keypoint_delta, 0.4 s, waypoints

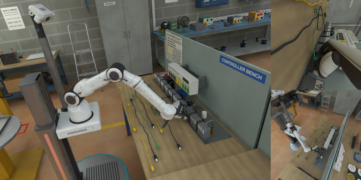R 286 880 1151, 76 62 17, -22 0 98, 0, tips 25 51 154, 26 81 156, 9 64 89, -14 62 79, -32 59 72. Base. Camera 912, -5 47 88, 99 11 0

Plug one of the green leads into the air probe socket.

R510501502500499504502499495t502518492i503483491m500500500r500500500l500500500 B500500500
